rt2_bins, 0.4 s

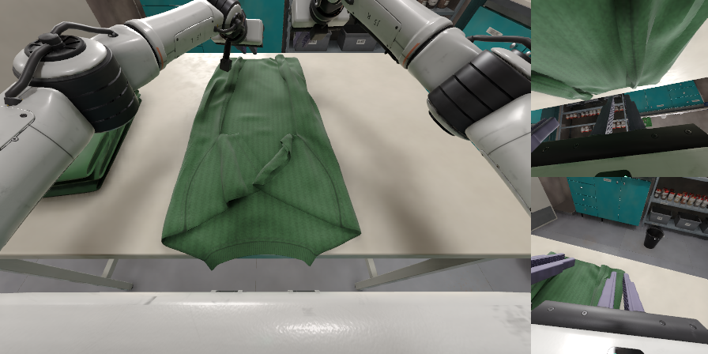R 814 -108 882, 74 12 -66, 15 -99 -2, 16. L 841 52 853, 81 -13 -58, 16 99 0, 24. Base. Head 0 55. Camera 142 0 1125, 57 0 -82, 0 -100 0

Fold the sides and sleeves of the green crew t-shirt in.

0 101 119 142 127 152 114 209 110 139 152 131 146 129 207 128 128 128 128 128
